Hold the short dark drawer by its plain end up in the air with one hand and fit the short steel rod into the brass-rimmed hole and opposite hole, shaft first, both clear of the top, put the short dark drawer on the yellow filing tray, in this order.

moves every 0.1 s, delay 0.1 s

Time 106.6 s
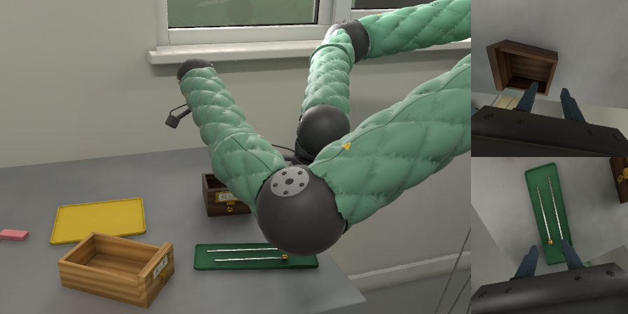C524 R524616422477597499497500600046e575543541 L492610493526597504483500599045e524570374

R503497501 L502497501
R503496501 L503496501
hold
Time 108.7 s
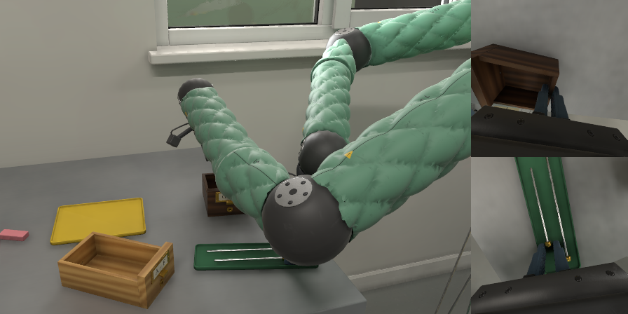C524 R526628422477597499496500600017e577549540 L492621493526597504483500599008e526574374

hold
hold
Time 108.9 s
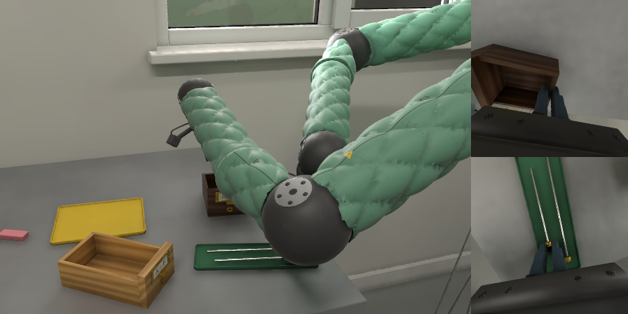C524 R526628422477597499496500600011e577549540 L492621493526597504483500599008e526574374

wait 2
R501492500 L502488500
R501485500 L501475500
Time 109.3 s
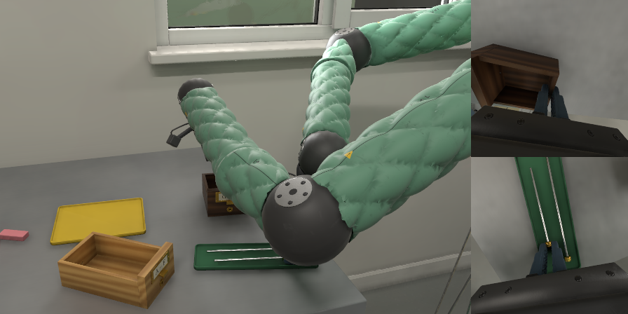C524 R526628422477597499496500600010e577549540 L492621493526597504483500599008e526574374

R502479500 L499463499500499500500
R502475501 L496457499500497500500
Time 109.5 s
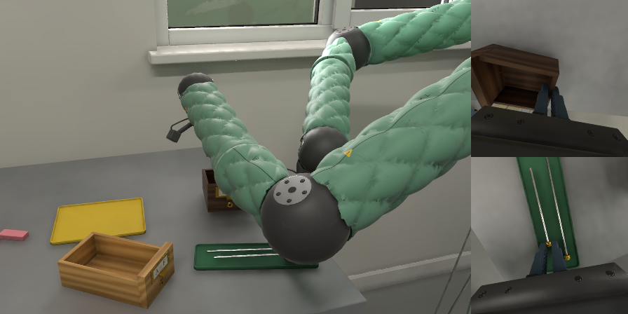C524 R525625422477597499496500600011e576547541 L492616493526597505483500599008e526573374

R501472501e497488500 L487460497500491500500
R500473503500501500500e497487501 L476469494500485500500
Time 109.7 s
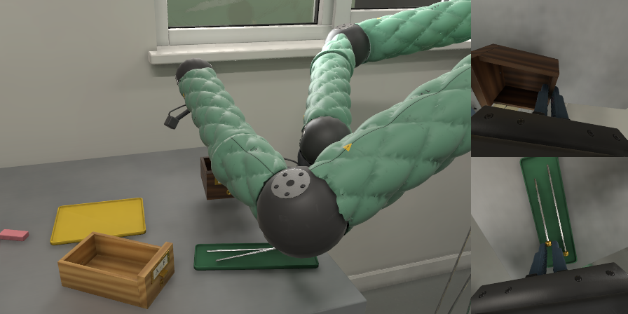C524 R526620422477597499496500600012e576545542 L491607493525597506480499598008e524570374

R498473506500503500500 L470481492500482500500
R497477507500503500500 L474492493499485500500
